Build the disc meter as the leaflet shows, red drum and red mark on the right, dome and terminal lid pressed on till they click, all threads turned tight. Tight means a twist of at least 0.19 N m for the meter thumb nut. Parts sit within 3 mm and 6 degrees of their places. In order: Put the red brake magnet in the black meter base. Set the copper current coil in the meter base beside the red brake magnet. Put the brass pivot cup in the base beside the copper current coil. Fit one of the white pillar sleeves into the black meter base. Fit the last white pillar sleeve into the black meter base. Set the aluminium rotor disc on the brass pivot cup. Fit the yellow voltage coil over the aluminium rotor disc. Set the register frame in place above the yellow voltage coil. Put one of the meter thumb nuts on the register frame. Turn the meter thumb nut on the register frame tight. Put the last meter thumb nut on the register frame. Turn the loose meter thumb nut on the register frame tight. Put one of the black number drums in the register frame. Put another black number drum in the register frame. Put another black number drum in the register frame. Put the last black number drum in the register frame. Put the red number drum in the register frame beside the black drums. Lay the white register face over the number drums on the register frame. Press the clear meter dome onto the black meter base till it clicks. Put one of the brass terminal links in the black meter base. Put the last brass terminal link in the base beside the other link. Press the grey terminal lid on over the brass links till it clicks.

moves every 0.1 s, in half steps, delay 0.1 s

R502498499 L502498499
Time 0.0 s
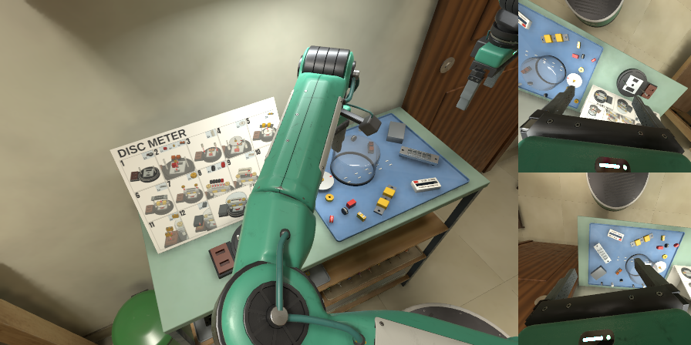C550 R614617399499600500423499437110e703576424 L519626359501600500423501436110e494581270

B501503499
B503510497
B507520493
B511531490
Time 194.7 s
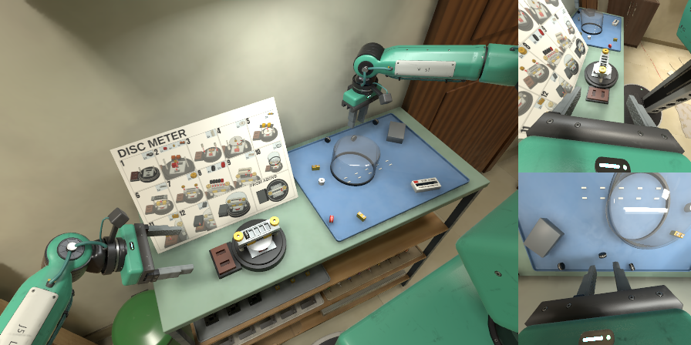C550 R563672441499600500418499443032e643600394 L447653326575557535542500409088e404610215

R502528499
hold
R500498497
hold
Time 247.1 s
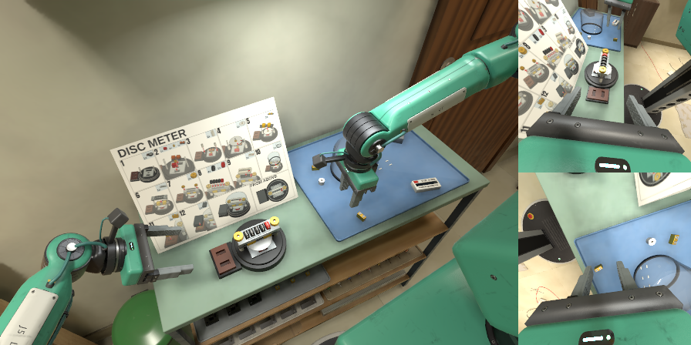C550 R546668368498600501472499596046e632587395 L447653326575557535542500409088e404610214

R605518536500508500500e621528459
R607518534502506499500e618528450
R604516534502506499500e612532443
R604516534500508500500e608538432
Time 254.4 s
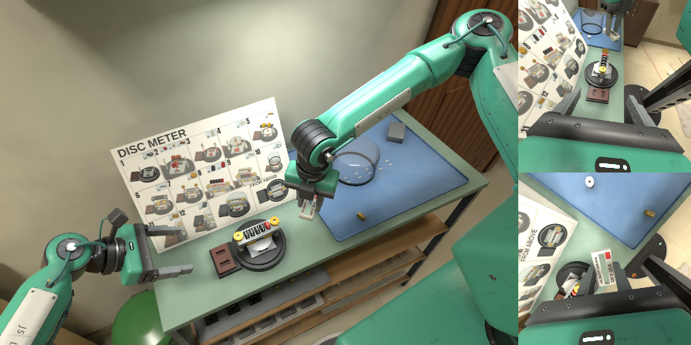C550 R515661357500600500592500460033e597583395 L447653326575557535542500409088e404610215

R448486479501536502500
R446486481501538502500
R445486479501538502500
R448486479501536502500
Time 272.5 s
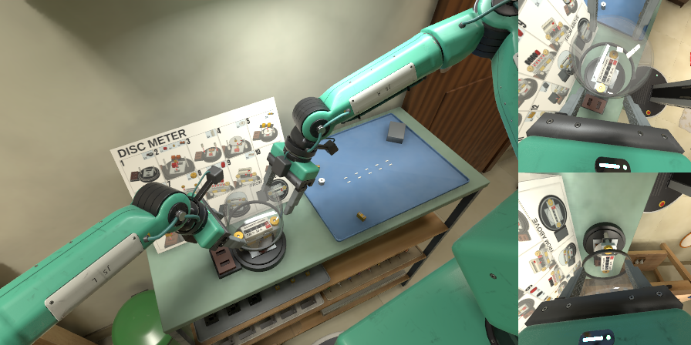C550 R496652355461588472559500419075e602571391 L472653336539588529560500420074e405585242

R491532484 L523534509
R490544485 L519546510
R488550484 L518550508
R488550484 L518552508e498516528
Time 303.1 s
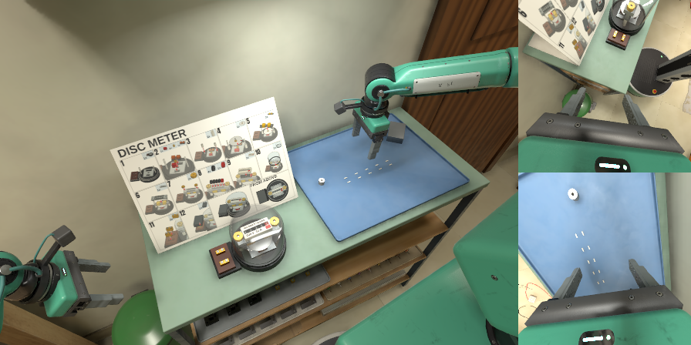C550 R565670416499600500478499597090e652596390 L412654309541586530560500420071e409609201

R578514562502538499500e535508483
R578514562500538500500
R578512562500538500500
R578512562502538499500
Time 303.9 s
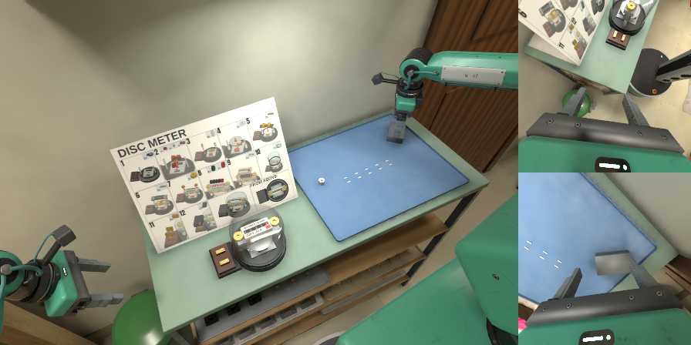C550 R597676442499600501531500595090e666602383 L412654309541586530560500420071e409609201

R516500510
R503496500502502499500
hold
hold
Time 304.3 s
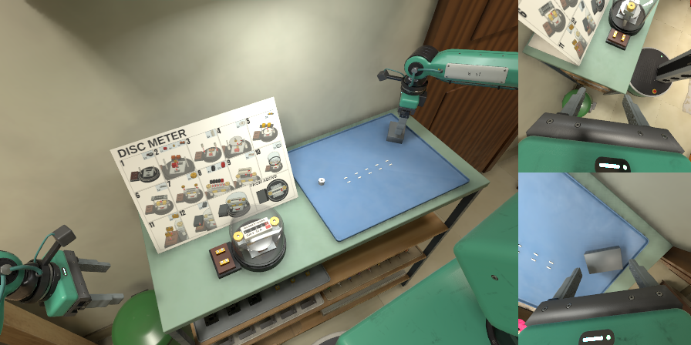C550 R599676445499600501536499593090e667601382 L412654309541586530560500420071e409609201

R502506499
R500512497500498500500
R500514497
R499512498
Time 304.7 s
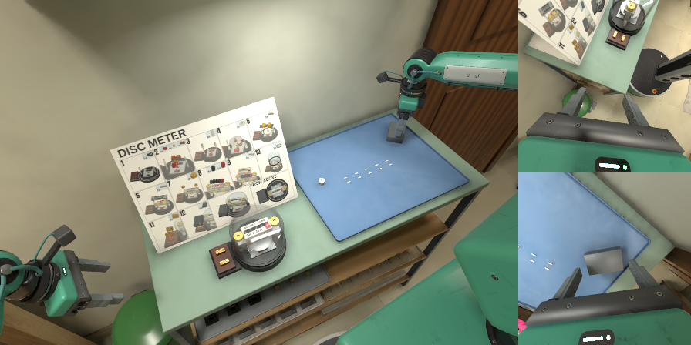C550 R599678445499600501536499593090e667602382 L412654309541586530560500420071e409609201

R502516499
R502520499
R502522499
R502520499
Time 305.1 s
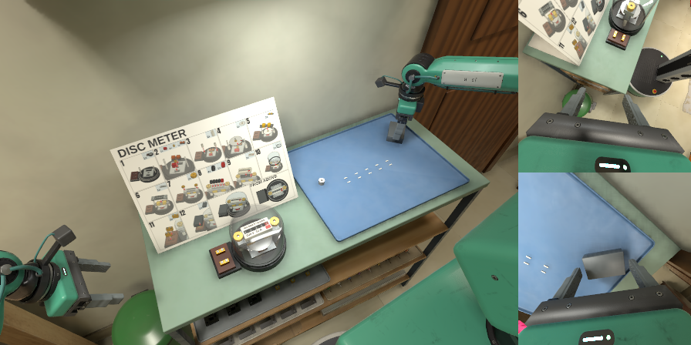C550 R599682445499600501536499593090e666603383 L412654309541586530560500420071e409609201

R500514497
R500506497
hold
R502498499500500500460
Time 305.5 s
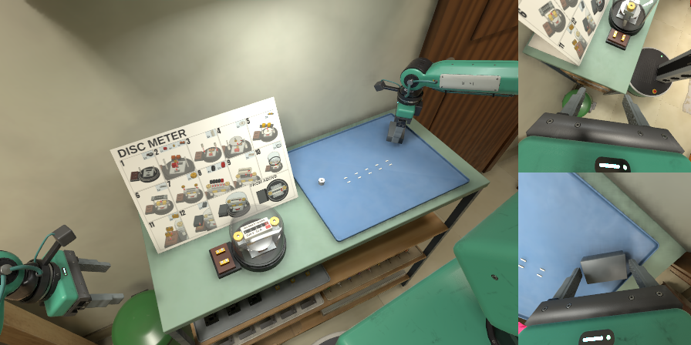C550 R599685445499600501536499593090e666604383 L412654309541586530560500420071e409609201

R502498499500500500460
R502498499500500500460
R502498499500500500490
R502498499500500500490
R500498497500500500490
hold
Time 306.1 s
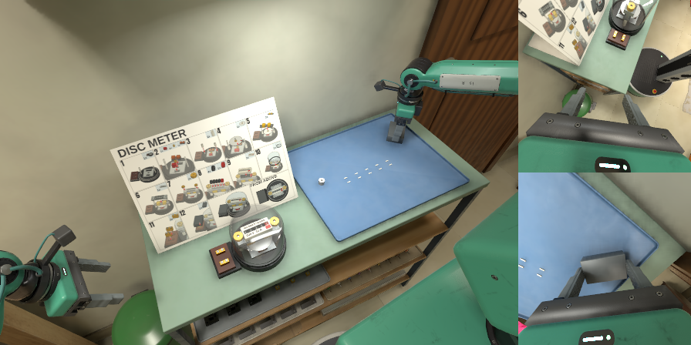C550 R599685445500600501536499593077e666604383 L412654309541586530560500420071e409609201

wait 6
R500500497
hold
hold
hold
R502480499
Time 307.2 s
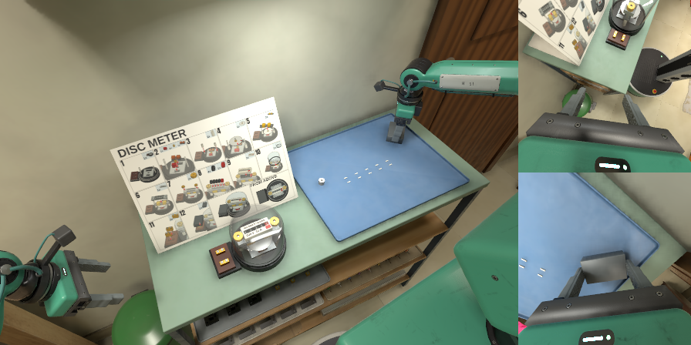C550 R599685444499600501536499593077e666604383 L412654309541586530560500420071e409609201

R497458497
R484432488500498500500
R468422472500494500500
R445438452500490500500e488476505
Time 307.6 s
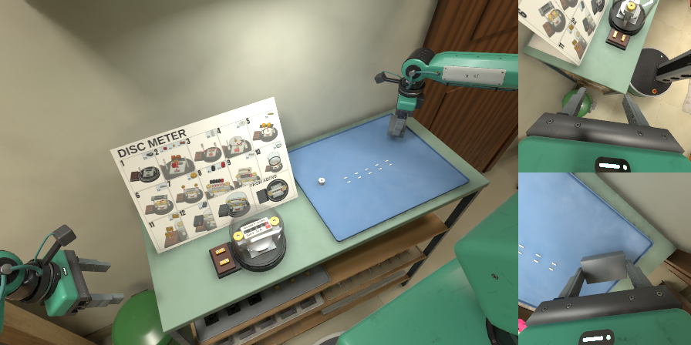C550 R597675443499600501534499594077e667602382 L413654309541586530560500420071e409609201

R426462440500488500500e476478513
R418478433500486500500e466480519
R417484432500486500500e460482521
R417486432498486501500e456482522
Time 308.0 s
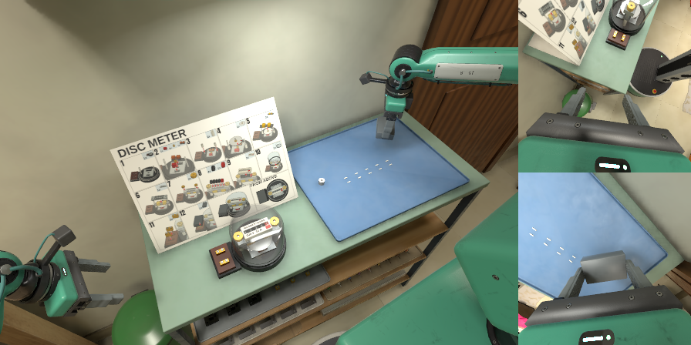C550 R581667430500600501526499597077e663597384 L412654309541586530560500420071e409608201

R417486432498486501500
R417484432498488501500
R417484432500488500500
R417486432500486500500e432482525
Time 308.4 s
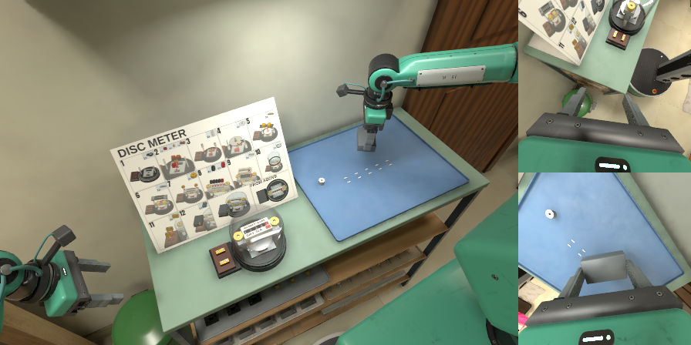C550 R562664416499600501516499599077e653594389 L412654309541586530560500420071e409609201

R418486433500486500500e429476522
R418484433498486501500
R418484433498486501500
R418486433501486502500
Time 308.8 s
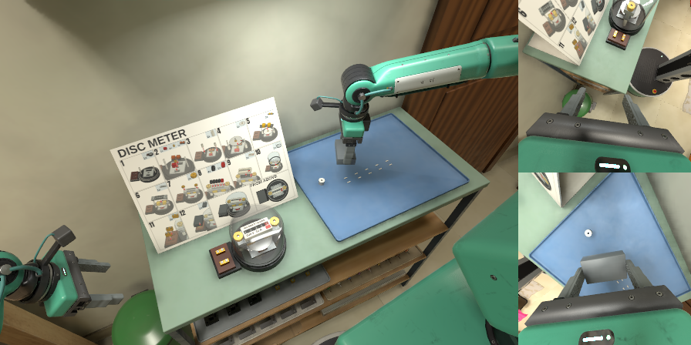C550 R544661401500600500506500600077e638589394 L412654309541586530560500420071e409609201

R418486433501486502500e413484512
R420486432498486501500e409482508
R420484432498488501500
R418484433500488500500
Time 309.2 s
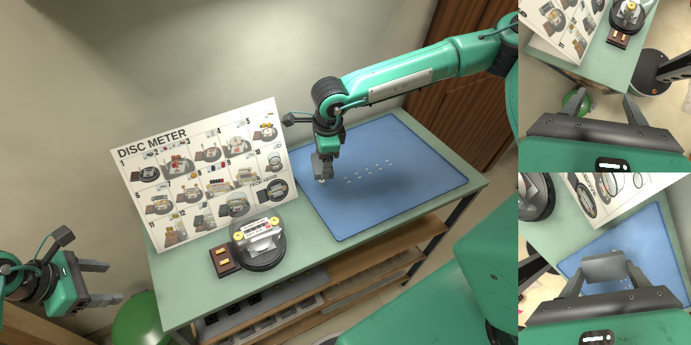C550 R526659387499600500495500600077e620586396 L412654309541586530560500420071e409608201

R418486433500486500500
R417486432500486503500
R418486433500486503500e405492485
R418486433500486500500e402490479
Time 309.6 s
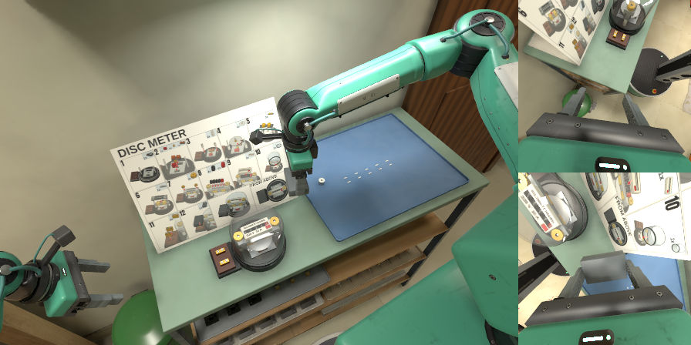C550 R507656372499600501485499599077e599584396 L412654309541586530560500420071e409608201

R418486433500486500500e400492473
R418486433498486501500
R418484433500488503500
R418484433501488502500
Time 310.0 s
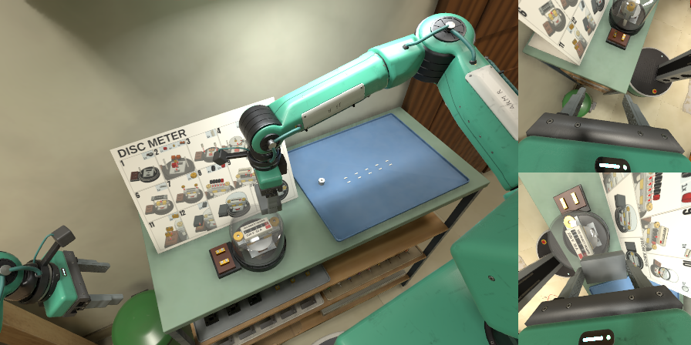C550 R489653358500600500475500597077e579582390 L412654309541586530560500420071e409608201

R418484433501486502500
R418486433498486501500
R421488434498486501500
R432500443501488502500
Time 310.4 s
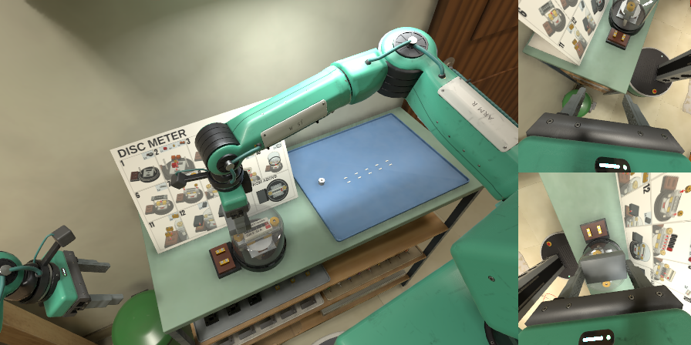C550 R471650343500600500466500594077e559582381 L412654309541586530560500420071e409608201

R447518454501490502500
R469540474
R491556489e479528491
R502564499
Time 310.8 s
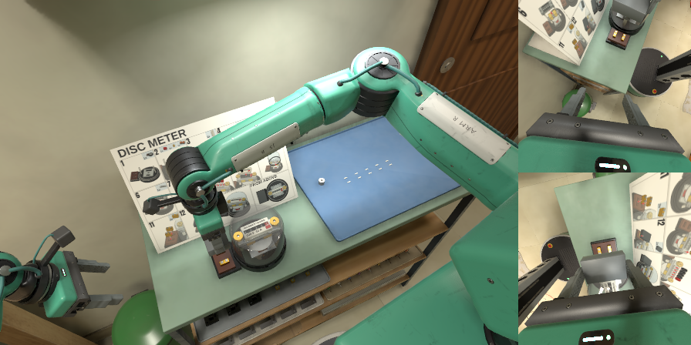C550 R460656335500600500460500592077e546586373 L412654309541586530560500420071e409608201

R504564499
R504564499
R504562499
R503556500
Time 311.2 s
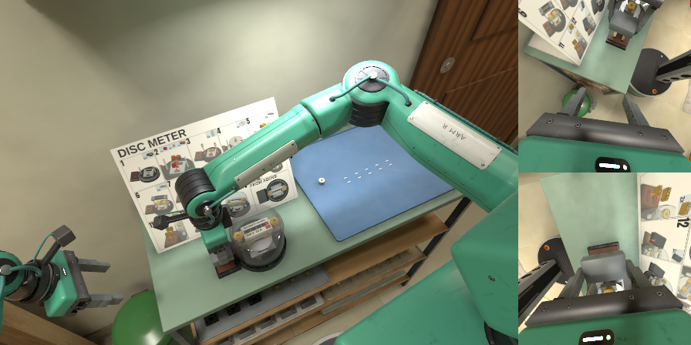C550 R461671335499600500460500592077e544593373 L412654309541586530560500420071e409608201

R503544500
R502522499
R503506497
hold
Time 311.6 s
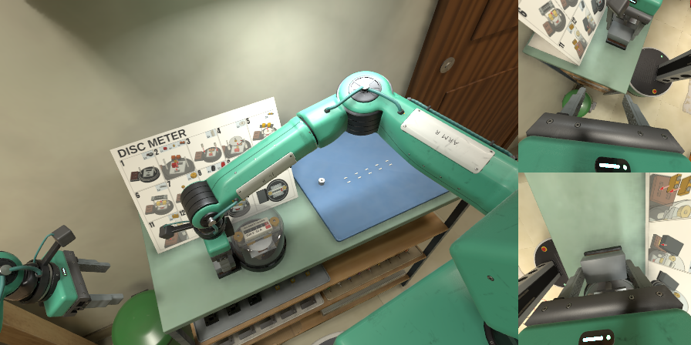C550 R461679335499600500461500592077e543598373 L412654309541586530560500420071e409608201

hold
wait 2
R504496502
hold
hold
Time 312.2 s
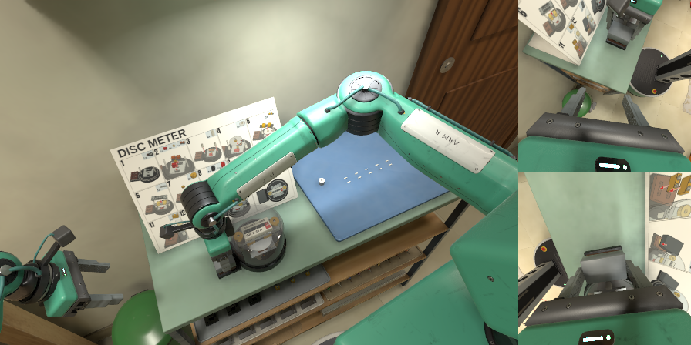C550 R461679335499600500461499592077e543598373 L412654309541586530560500420071e409608201

hold
R503502500
R504506499
R503506497
R502504499
